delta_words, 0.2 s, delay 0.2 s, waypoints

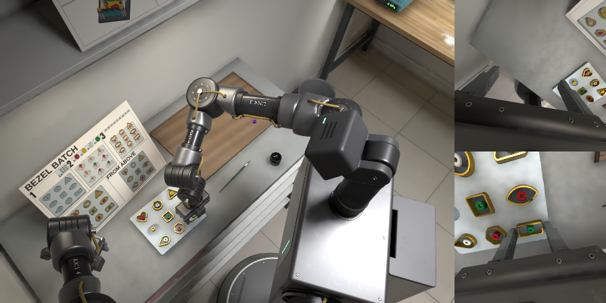R -63 1239 489, 0 100 0, 71 0 70, 51. L -320 1077 262, 0 100 0, 27 0 96, 110. Base. Camera 1267, 4 86 52, 100 -4 0

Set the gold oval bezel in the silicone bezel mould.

R right 5 up 37 away 26 tipaway 0 close 9 L right 0 B500500500
